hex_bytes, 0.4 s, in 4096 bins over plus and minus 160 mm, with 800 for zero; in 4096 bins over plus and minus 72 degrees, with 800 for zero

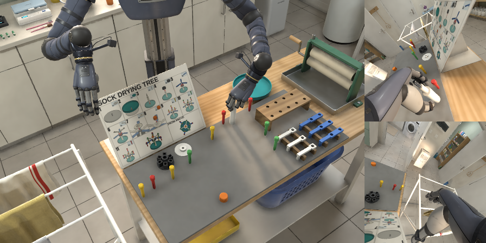R -343 789 909, 0 100 0, 12 0 -99, 96, tips 15 -12 123, 21 106 124, 4 106 125, -13 107 122, -28 104 102. L 170 1006 1097, -12 98 13, 71 0 70, 38, tips 15 -15 125, 24 -67 126, 6 -69 125, -10 -40 66, -21 -39 59. Base. Camera 1984, -4 71 71, 100 5 0

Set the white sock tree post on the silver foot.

8008008008008008000008008008008008008008008008008008008008008008007FB803819800800800CF08007A980080180880180081A802800800800800800800800800800
